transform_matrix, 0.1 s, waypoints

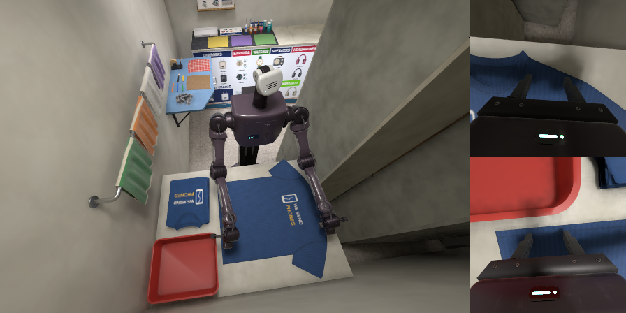R 618 -273 42, 0 -26 -97, -100 0 0, 63. L 618 371 42, -1 26 -97, 100 0 -1, 66. Base. Camera 738 -200 1212, -52 5 -85, 12 99 -2
right matrix: -0.002 -1.000 -0.002 0.618 -0.965 0.003 -0.260 -0.273 0.261 0.001 -0.965 0.042; gripper: 0.063
left matrix: 0.005 1.000 -0.009 0.618 0.966 -0.003 0.257 0.371 0.257 -0.010 -0.966 0.042; gripper: 0.066
base: 0.000 0.000 0.000

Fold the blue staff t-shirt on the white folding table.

right matrix: 0.000 -1.000 -0.002 0.620 -0.966 0.000 -0.260 -0.274 0.260 0.002 -0.966 0.035
left matrix: 0.006 1.000 0.001 0.620 0.965 -0.007 0.260 0.372 0.260 -0.001 -0.966 0.034; gripper: 0.064
